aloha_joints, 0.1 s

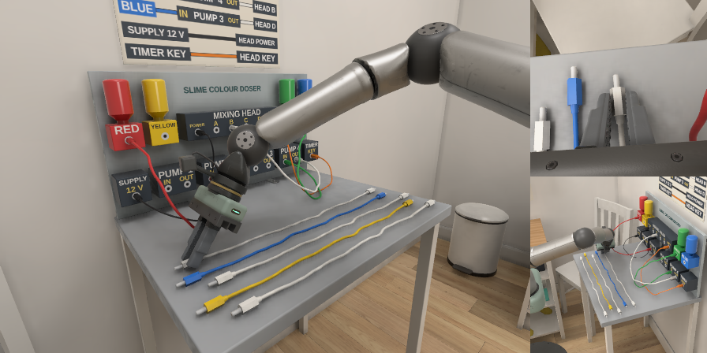R joints 29 66 66 101 -40 35 -47, 553 268 17, 0 59 -81, 100 -1 0, 14. Torso joints 433. Camera 127 422 287, 76 -58 -28, -61 -79 -4
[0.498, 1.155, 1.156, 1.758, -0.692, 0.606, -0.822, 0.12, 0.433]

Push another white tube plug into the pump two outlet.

[0.516, 1.090, 1.165, 1.790, -0.666, 0.580, -0.757, 0.00, 0.433]
